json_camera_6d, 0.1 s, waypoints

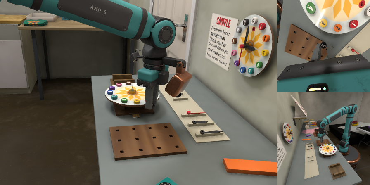R 39 35 769, -5 91 41, 55 -32 78, 19. Base. Camera 414, 5 -91 -41
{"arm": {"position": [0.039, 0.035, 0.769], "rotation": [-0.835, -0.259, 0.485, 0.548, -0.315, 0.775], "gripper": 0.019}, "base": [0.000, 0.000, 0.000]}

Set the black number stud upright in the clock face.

{"arm": {"position": [0.040, 0.001, 0.809], "rotation": [-0.835, -0.262, 0.483, 0.547, -0.318, 0.774], "gripper": 0.011}, "base": [0.000, 0.000, 0.000]}
